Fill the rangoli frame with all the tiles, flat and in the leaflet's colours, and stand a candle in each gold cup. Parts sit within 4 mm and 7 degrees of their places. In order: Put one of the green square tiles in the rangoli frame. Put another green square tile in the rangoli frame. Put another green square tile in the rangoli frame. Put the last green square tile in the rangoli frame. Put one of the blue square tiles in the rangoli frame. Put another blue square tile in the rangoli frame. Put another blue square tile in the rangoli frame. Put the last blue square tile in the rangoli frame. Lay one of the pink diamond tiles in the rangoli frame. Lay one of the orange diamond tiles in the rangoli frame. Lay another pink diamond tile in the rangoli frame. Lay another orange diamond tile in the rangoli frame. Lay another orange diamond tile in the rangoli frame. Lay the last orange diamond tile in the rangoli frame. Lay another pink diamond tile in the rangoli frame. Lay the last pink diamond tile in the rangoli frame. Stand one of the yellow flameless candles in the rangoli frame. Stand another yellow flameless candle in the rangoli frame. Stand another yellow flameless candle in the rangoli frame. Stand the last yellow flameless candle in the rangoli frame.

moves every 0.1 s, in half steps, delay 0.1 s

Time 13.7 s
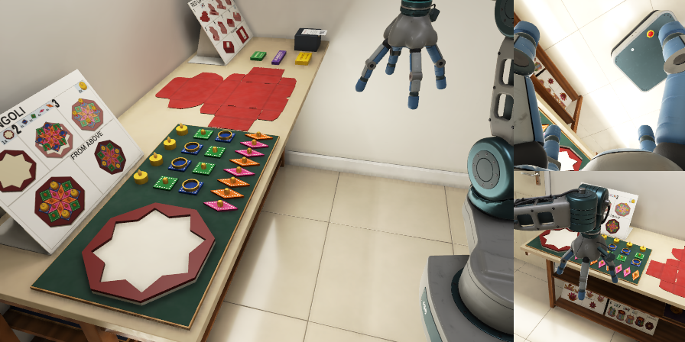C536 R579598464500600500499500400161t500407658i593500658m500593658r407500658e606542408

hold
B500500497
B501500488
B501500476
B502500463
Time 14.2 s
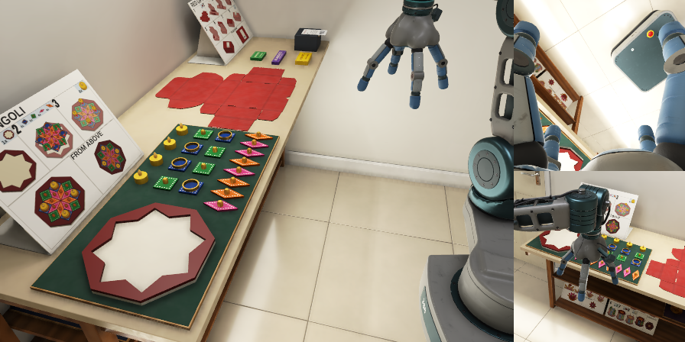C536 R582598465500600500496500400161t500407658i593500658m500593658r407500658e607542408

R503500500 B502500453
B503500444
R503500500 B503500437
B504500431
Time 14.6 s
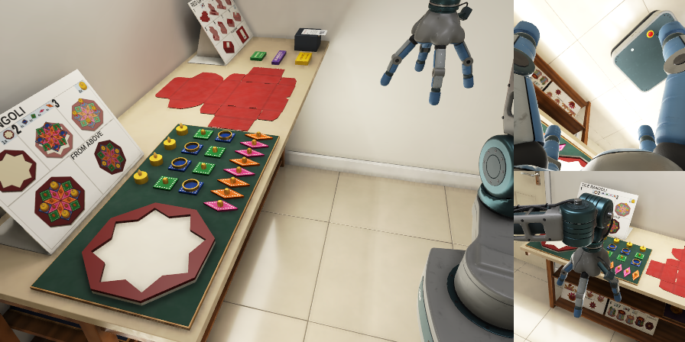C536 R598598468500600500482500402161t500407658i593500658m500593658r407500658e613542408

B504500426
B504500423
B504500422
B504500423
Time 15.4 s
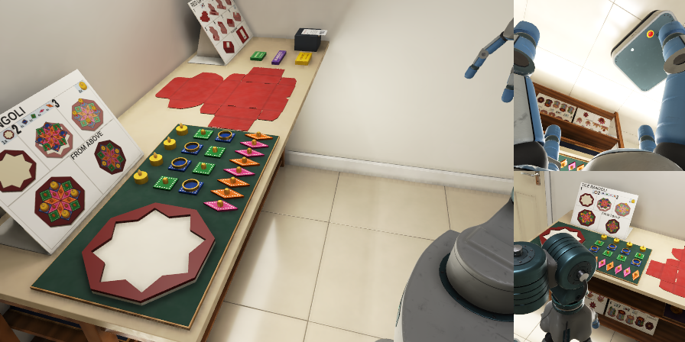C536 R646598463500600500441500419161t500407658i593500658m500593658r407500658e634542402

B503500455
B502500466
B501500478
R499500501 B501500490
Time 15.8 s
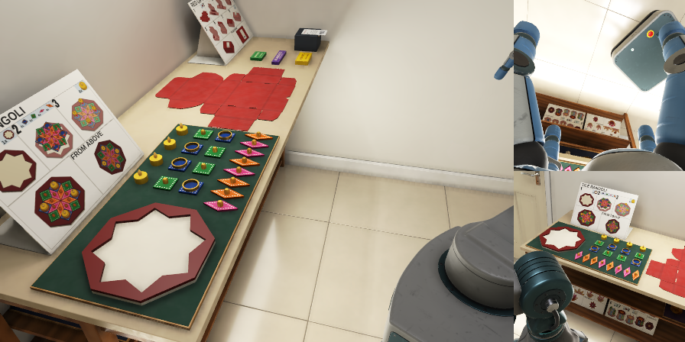C536 R660598457500600500431500428161t500407658i593500658m500593658r407500658e641542398

B505500498
B516500501
B530500501
R494500503 B543500500
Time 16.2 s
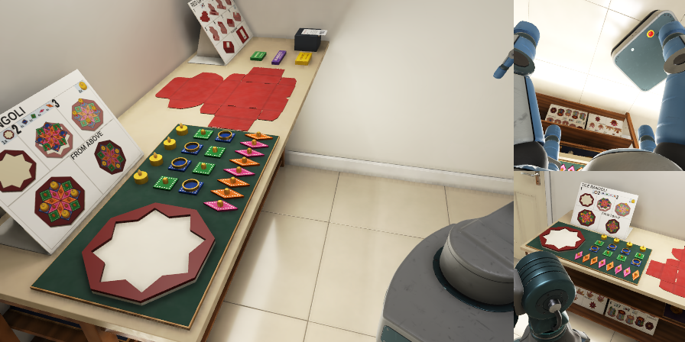C536 R657598460500600500431500428161t500407658i593500658m500593658r407500658e639542400

B552500500
B557500501
B558500501
B555500501
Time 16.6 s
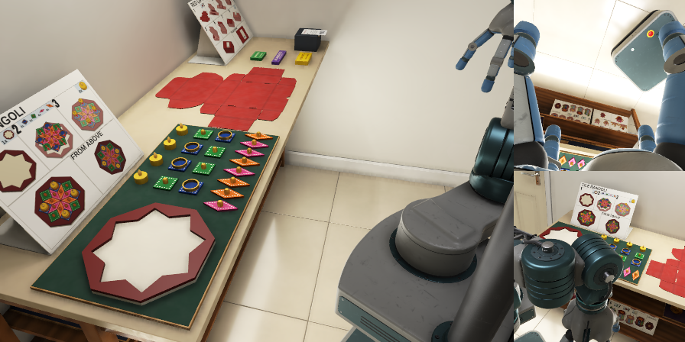C536 R639598477500600500431500428161t500407658i593500658m500593658r407500658e623542415

B549500501
B539500501
B526500500
B512500501
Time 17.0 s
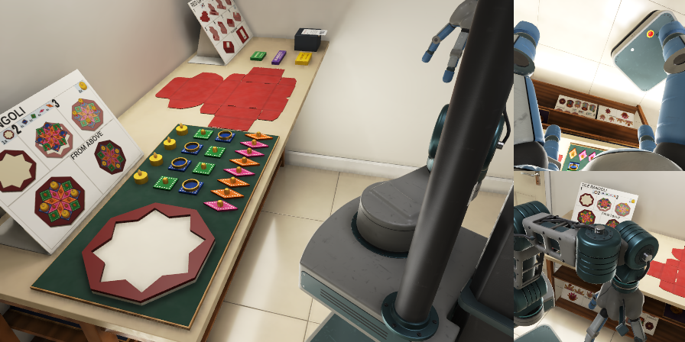C536 R625598491500600500431500427161t500407658i593500658m500593658r407500658e608542430

B505500508
B507500521
R497500503 B514500538
R494500506 B520501552
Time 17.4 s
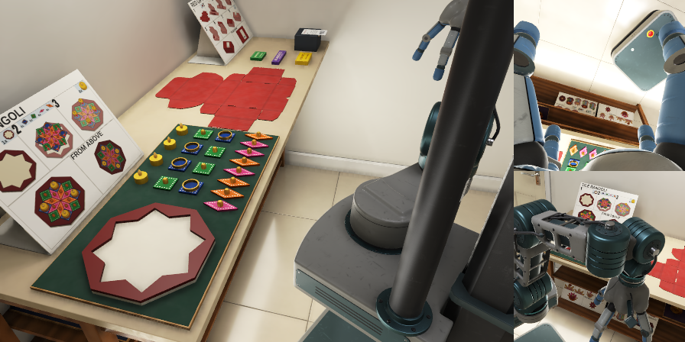C536 R616598496500600500435500424161t500407658i593500658m500593658r407500658e600542436

B524501562
R497498500 B526502567
B528502569
B527502567
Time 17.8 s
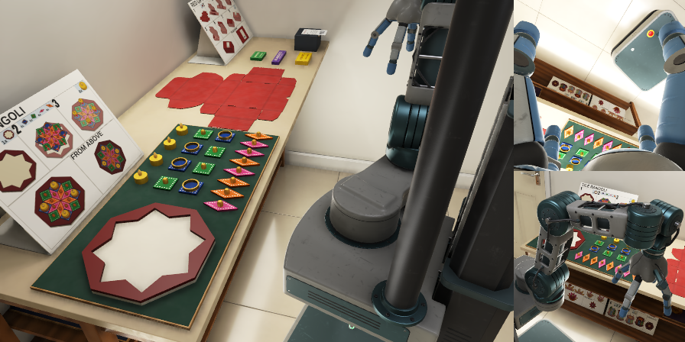C536 R587598509500600500450500413161t500407658i593500658m500593658r407500658e586542445

B525501560
B521501551
R501500499 B516501540
B510501525
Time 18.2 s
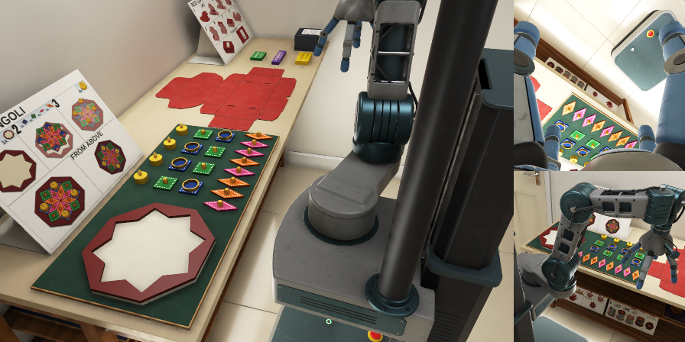C536 R558598516500600500466500406161t500407658i593500658m500593658r407500658e566542454

R504500499 B504500509
R506500500
hold
hold
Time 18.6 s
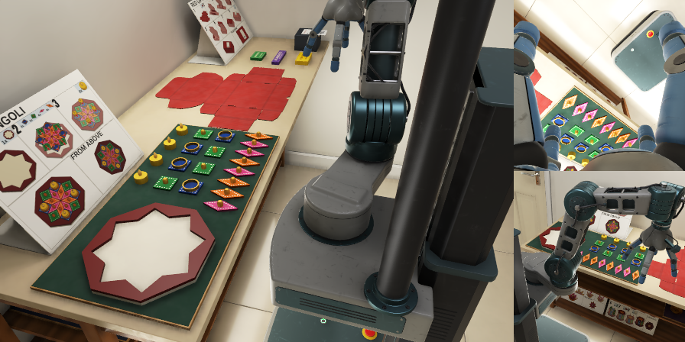C536 R553598517500600500468500405161t500407658i593500658m500593658r407500658e561542455

hold
hold
hold
R487502504
R460508516499500504500
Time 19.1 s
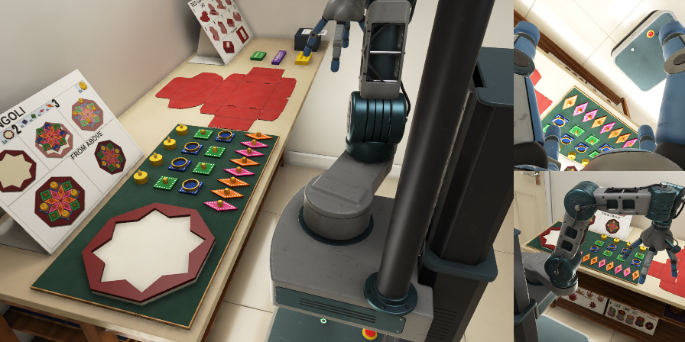C536 R553598517500600500468500405161t500407658i593500658m500593658r407500658e561542455

R425518531496500507500
R385528542496500507500e451504536
R352534546496500507500e438508540
R331538541496500507500e419508542
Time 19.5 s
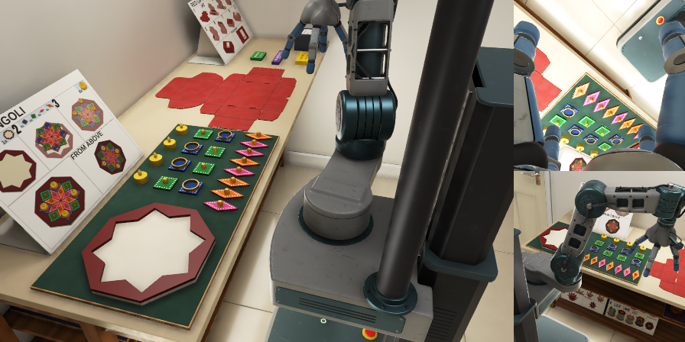C536 R534603524495600497468495405161t500407658i593500658m500593658r407500658e555543461

R310546536497500506500e402508539
R304552525e392510532
R313554508503502497500e388512519
R328552494506502494500e387510507
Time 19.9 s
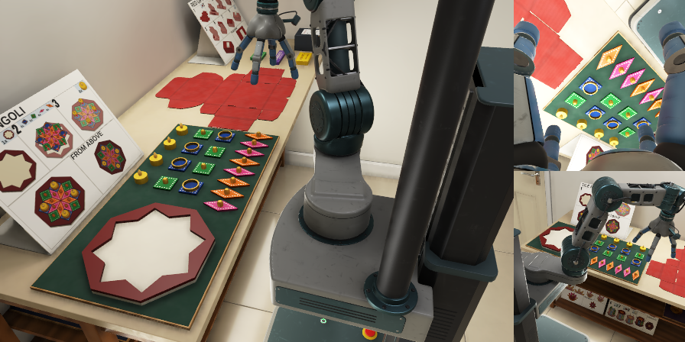C536 R496614529492600494468491406161t500407658i593500658m500593658r407500658e534545470

R348548483507500493500e395510495
R376542478509498492500e408508489
R407534479510498493500e427506485
R438524482509498494500
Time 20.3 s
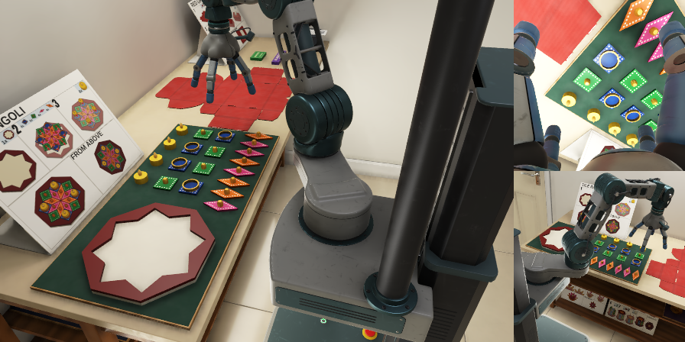C536 R465625526499600498468497405161t500407658i593500658m500593658r407500658e509548470

R469512488
R490502496
hold
hold
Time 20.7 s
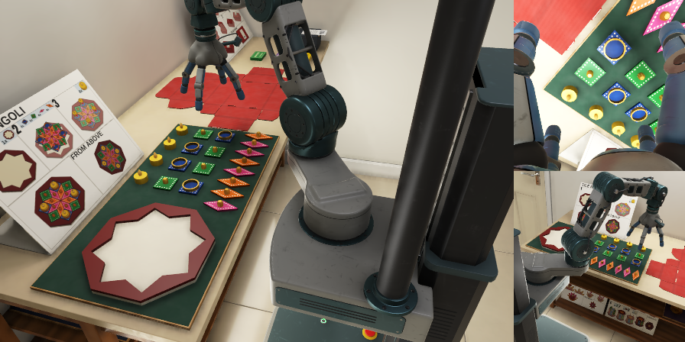C536 R461626524500600500469500405161t500407658i593500658m500593658r407500658e506548469

hold
R499504499t500503500i497500500m500497500r503500500
R497506500t500512500i488500500m500488500r512500500
R493512501t500512500
R490516501t500511499i489500499m500489499r511500499
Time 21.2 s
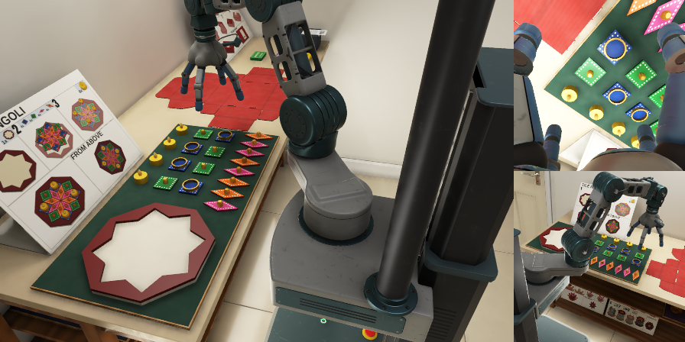C536 R460627524500600500469500405159t500412658i589500658m500589658r411500658e506548469

R489524500t500511499i490500499m500490499r510500499
R487528498500498500500t500512500i489500500m500489500r511500500
R486528500t500513500i488500500m500488500r512500500
R486528500t500513500i488500500m500488500r512500500
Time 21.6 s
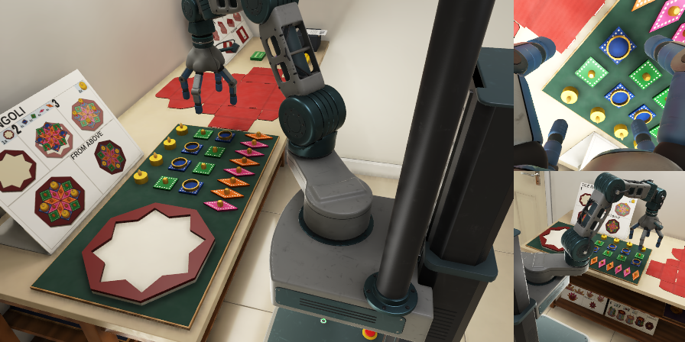C536 R458631524500600500469500405128t500428657i575500657m500575657r425500657e503549471

R486528500t500512500i488500500m500488500r512500500
R486528500t500512500i488500500m500488500r512500500
R487528501t500512500i488500500m500488500r512500500
R487530501500498500500t500512500i488500500m500488500r512500500
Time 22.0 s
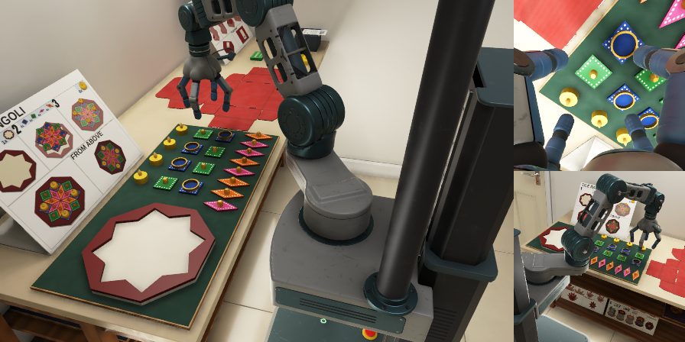C536 R455637524500600500470500405098t500443657i561500657m500561657r439500658e501551472

R487528501t500512500i488500500m500488500r512500500
R486528500t500512500i488500500m500488500r512500500
R486528500t500512500i488500500m500488500r512500500
R489528500t500512500i488500500m500488500r512500500
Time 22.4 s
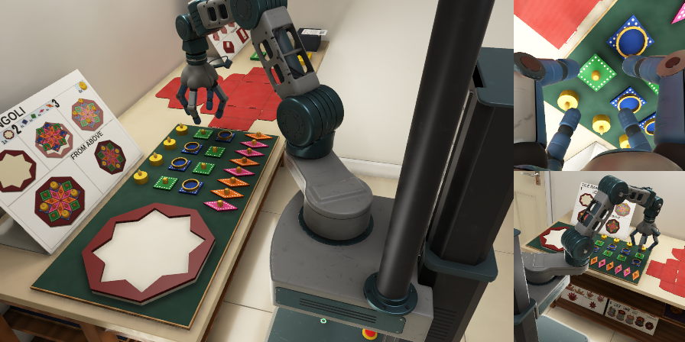C536 R452644524500600500470500404065t500461657i545500658m500545658r455500658e497554475

R490524501t500512500i488500500m500488500r512500500
R492520500500498500500t500512500i488500500m500488500r512500500
R494514500t500505500i488500500m500488500r513500500
R497508500t500505500i488500500m500488500r512500500
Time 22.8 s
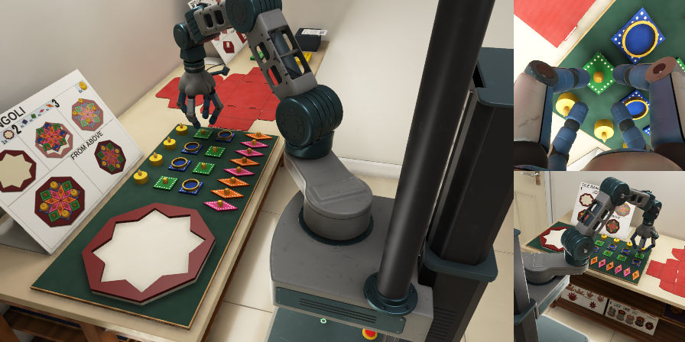C536 R450649524500600500471500404036t500476658i530500658m500530658r470500658e495556476

Rt500504499i496500498m500496498r504500498
Rt500503500i496500500m500496500r504500500
Rt500502499i496500498m500496498r505500498
Rt500500501i497500501m500497501r502500501
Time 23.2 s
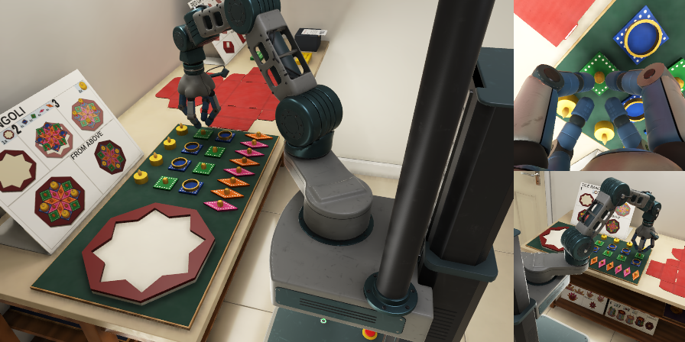C536 R450650524500600500471500404024t500480657i523500657m500523657r478500657e494556476

Rt500503499i498500499m500498499r502500499
R503506500t500501500i499500500m500499500r501500500
R503518500t500499500i500500501m500500501r500500501
R501528501i501500501m500501501r499500501
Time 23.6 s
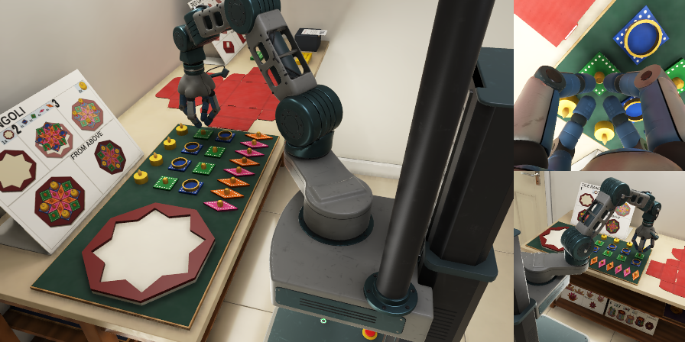C536 R450650524500600500471500404019t500481657i520500657m500520657r480500657e495556476

R500534500
R500532500
R500524500
R500514500
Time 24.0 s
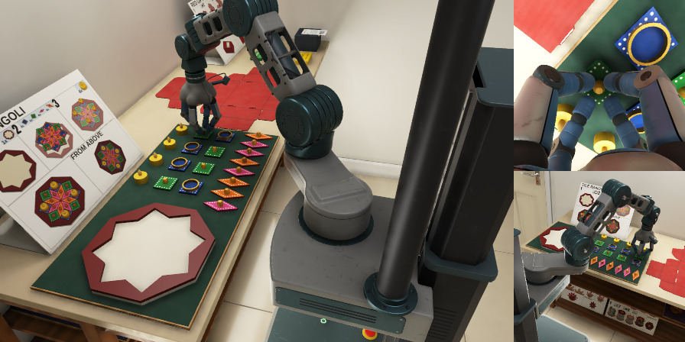C536 R450657525500600499471500404022t500479657i520500658m500521658r480500658e493558478

hold
hold
Rt500505500i495500500m500495500r505500500
hold
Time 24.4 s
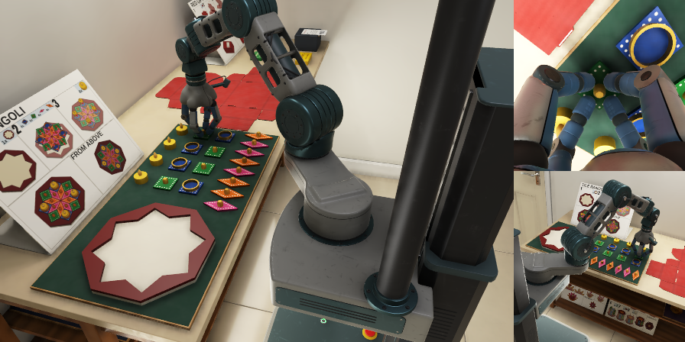C536 R450658525500600500471500404020t500480657i520500657m500520657r481500657e493558478

Rt500505500i495500500m500495500r505500500
Rt500505500i495500500m500495500r505500500
Rt500500501i499500500m500497500r503500500
Rt500502498i495500497m500495497r505500497
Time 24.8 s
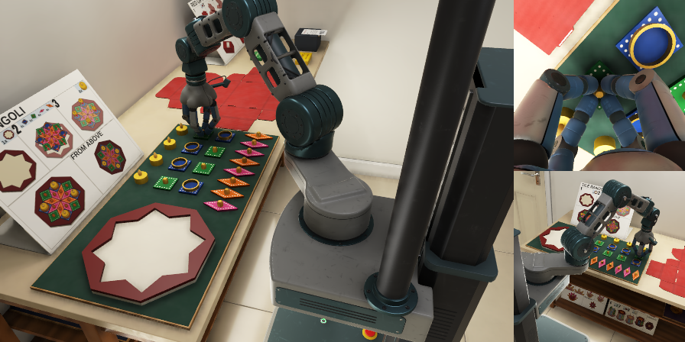C536 R450658525500600500471500404012t500485658i516500658m500516658r485500658e493558478

Rt500505497i491500495m500491495r509500495
Rt500506497m500491495r509500495
R501500499
R499490490500498500500
R492478477500496500500
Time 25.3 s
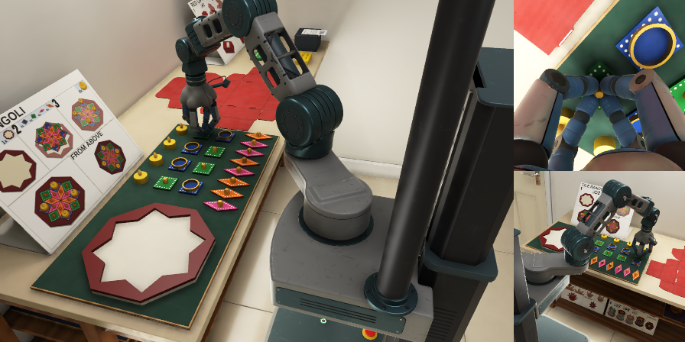C536 R450658525500600500471500404010t500485657i515500657m500515657r486500657e493558478

R484466454501494499500
R477460433501492499500
R473468412500490500500
R468482398500490500500
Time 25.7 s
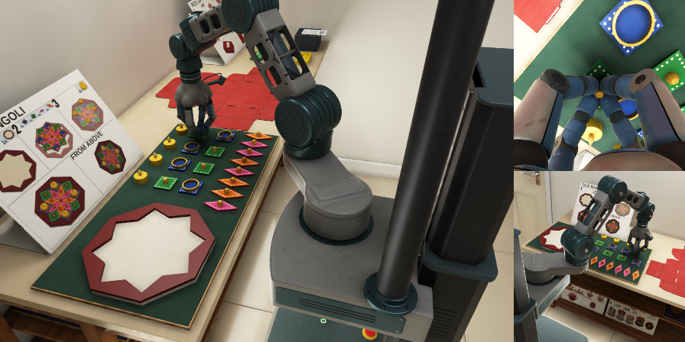C536 R447652516500600501475501403010t500485657i515500657m500515657r486500657e494553471

R464494390499488499500
R462498389499488499500
R464498388497490500500
R464500388499490501500
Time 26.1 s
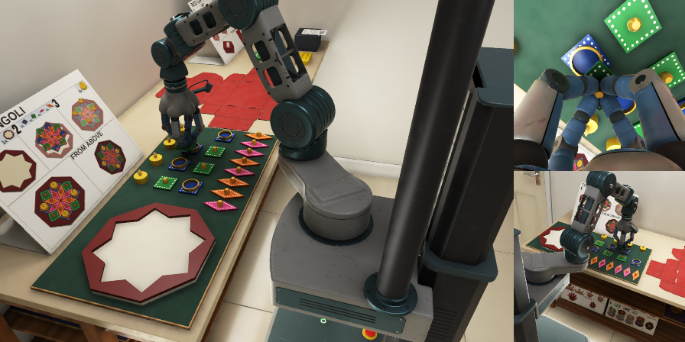C536 R440650493500600501483501401010t500485657i515500657m500515657r486500657e493548460

R465500389500490500500
R465500389499490499500
R464500390499490499500
R464500390499488499500
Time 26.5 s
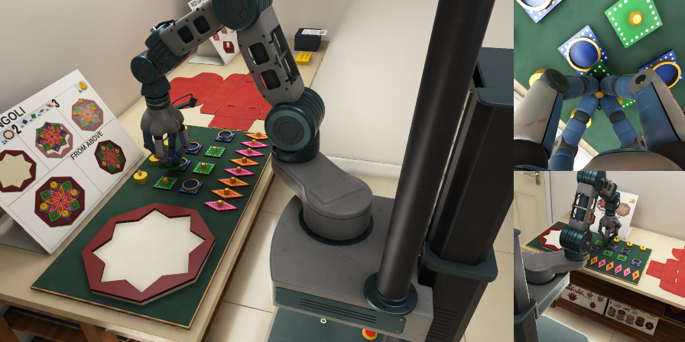C536 R433650470500600501490501400010t500485657i515500657m500515657r486500657e490545449

R462500389500488500500
R465500389500490500500
R465500389499490501500
R464500390497490500500
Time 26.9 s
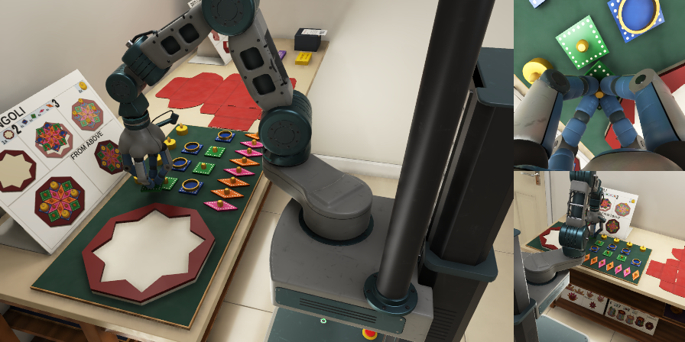C536 R425650446500600501498501400010t500485657i515500657m500515657r486500657e485545440

R465500395497488500500
R469502402500488500500e470508463
R476506423500490500500
R484512446500492500500
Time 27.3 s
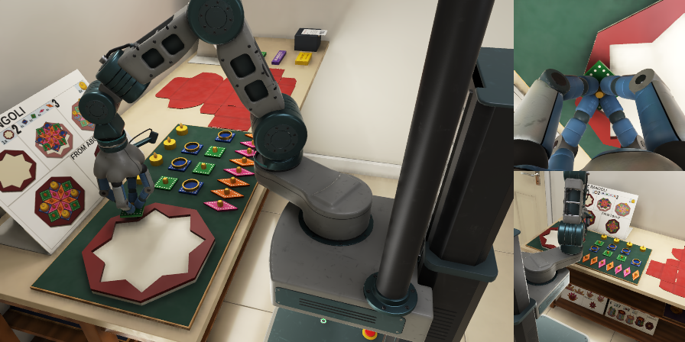C536 R418650422500600501507501400010t500485657i515500657m500515657r486500657e477546429

R489518469
R495516486499498501500
R499510496
hold
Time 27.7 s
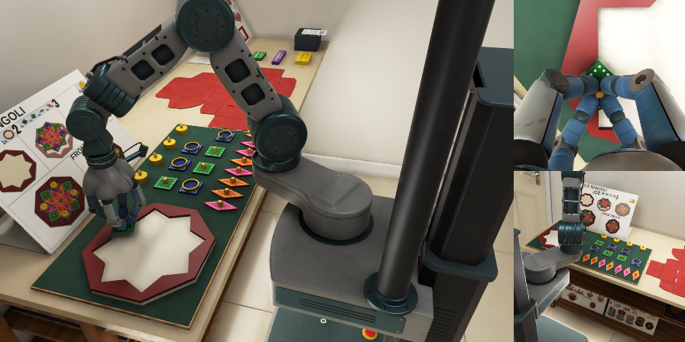C536 R416653416500600500510500401010t500485657i515500657m500515657r486500657e474547427

R500500500
hold
hold
hold
R500504500
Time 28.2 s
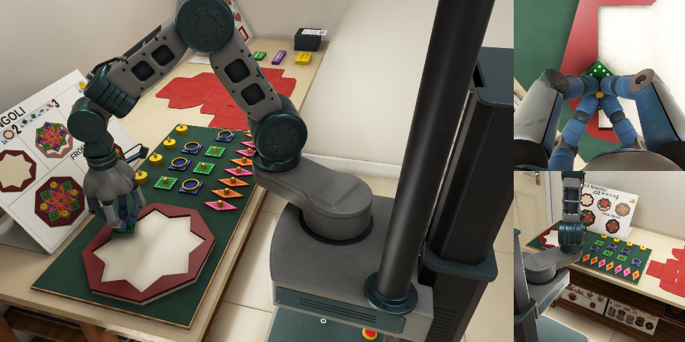C536 R416654416500600500510500400010t500485657i515500657m500515657r486500657e474547427

R500510500
R499512501
R496508504
hold
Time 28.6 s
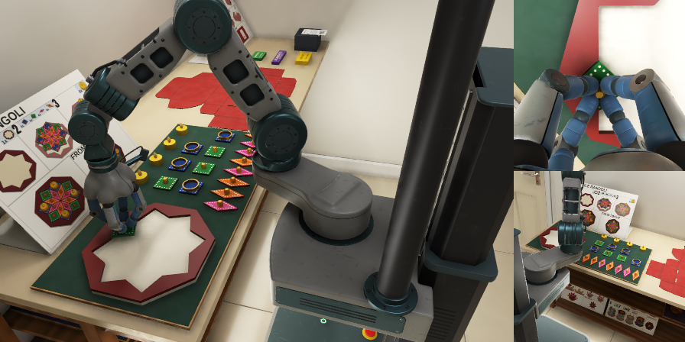C536 R415656416500600500510500401010t500485657i515500657m500515657r486500657e473548427

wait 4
R500500503
hold
hold
R500502503t500502499i496500498m500496498r504500498
Rt500499500i499500500m500499500r501500500
Rt500498500i502500500m500502500r498500500
Rt500496500i504500500m500504500r496500500
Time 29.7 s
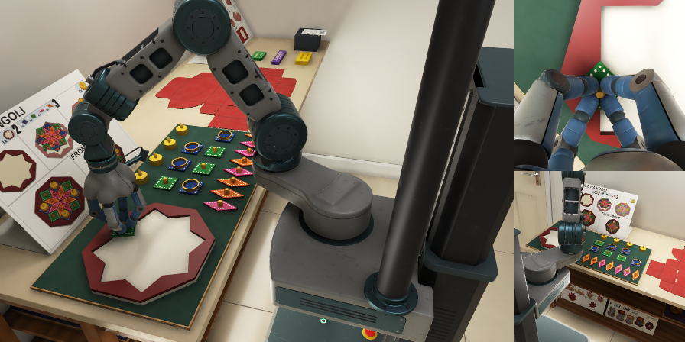C536 R415656416500600500510500401012t500484657i516500658m500516658r485500658e473548427

R500490503t500496500i504500500r496500500
R503478506500502500500i503500500m500503500r497500500
R508464520500508500500r498500500
R513460540500514500500t500499500m500501500
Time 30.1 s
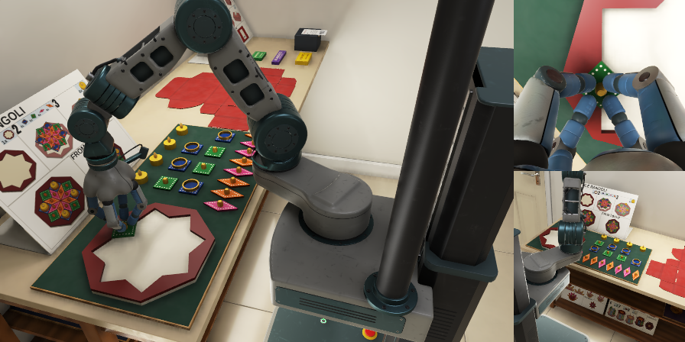C536 R415654417500600500509500400020t500481657i519500658m500519658r481500658e474547427

R522468563500518500500r499500500
R530482580500520500500
R534492593500520500500
R534496598500520500500
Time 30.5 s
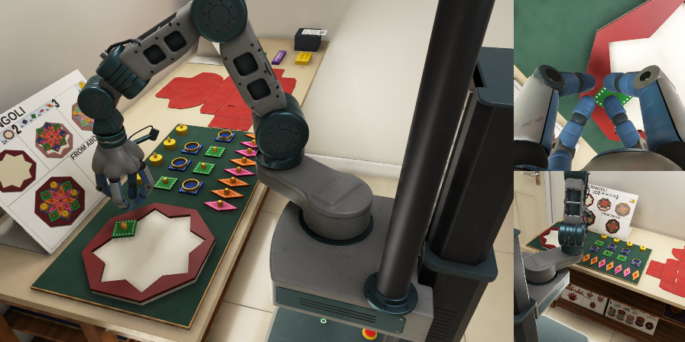C536 R420647432499600500495500400021t500480657i520500657m500520658r480500658e483544435

R535500600500520497500
R535502597501520499500
R531506584500520500500
R526510570500520500500
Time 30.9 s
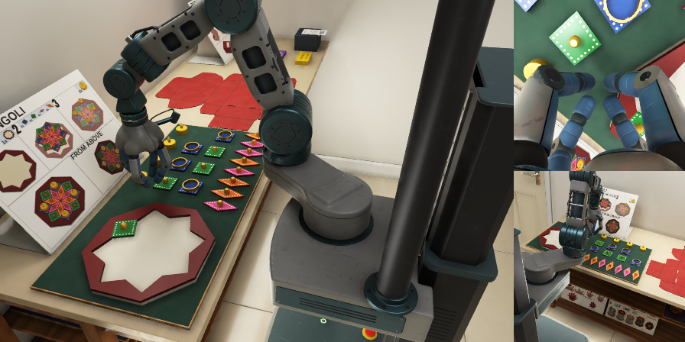C536 R427647450500600500483500402022t500480657i520500657m500520658r480500658e488544441

R518514550501516499500
R509514530501510499500
R504508513
hold
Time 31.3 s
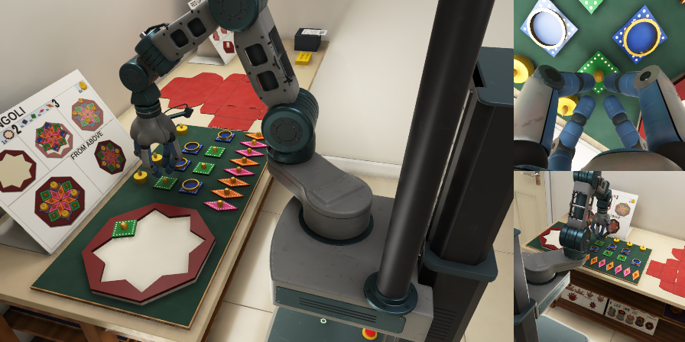C536 R431650461500600500471500404022t500480657i520500657m500520658r480500658e489545446

hold
hold
hold
R501512499
R501524499
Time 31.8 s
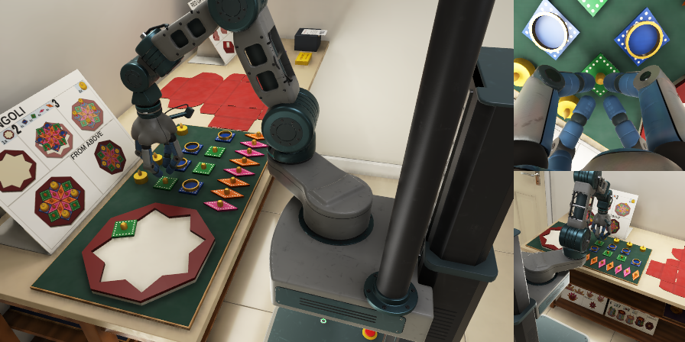C536 R431650462500600500471500404022t500480657i520500657m500520658r480500658e489545446

R501532499
R500532497
R500528497
R500518500
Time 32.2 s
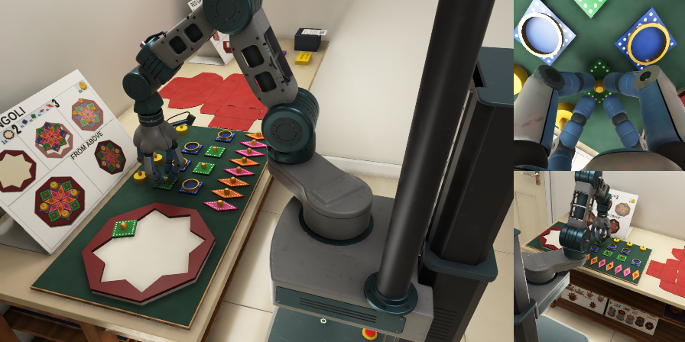C536 R431656461500600500471500404022t500480657i520500657m500520658r480500658e486546447

R500510500
hold
Rm500501500
Ri501500500r499500500
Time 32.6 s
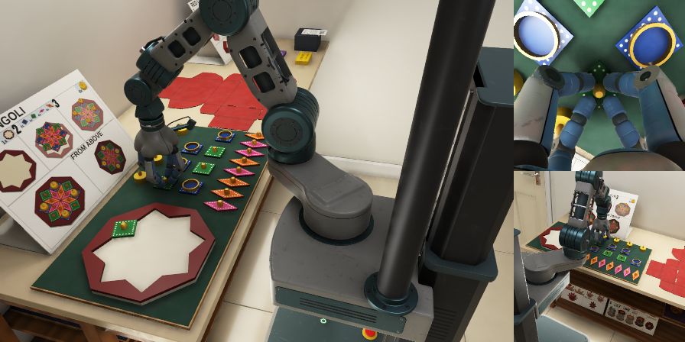C536 R431658461500600500471500404021t500480657i520500657m500520657r480500657e484547447

hold
Rt500505500i495500500m500496500r504500500
Ri496500500
Rt500505500i495500500m500496500r504500500
Rt500505500i495500500m500496500r505500500
Rt500499500i498500500m500496500
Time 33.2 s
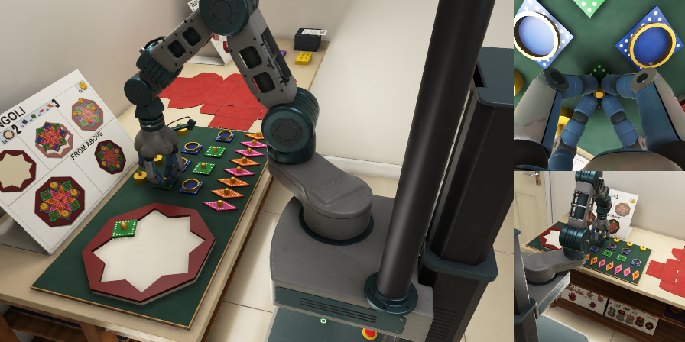C536 R431658461500600500471500404013t500484658i516500657m500516657r484500657e484547447

R500502500t500501499m500499499r501500499
Rt500504498i494500497m500495497r505500497
Rt500508497i490500495m500492495r508500495
R500496494t500507497i491500495
R497484483500496500500m500492496r508500496
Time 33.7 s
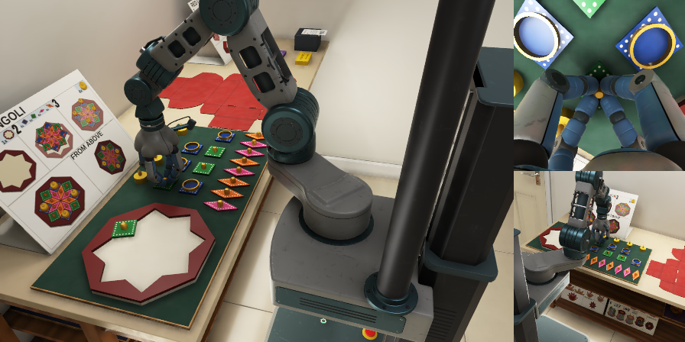C536 R431658461500600500471500404010t500486657i515500657m500515657r485500657e484547447

R494468465500492500500t500505497
R490456443500488500500
R486458419500486500500
R483468399500486500500
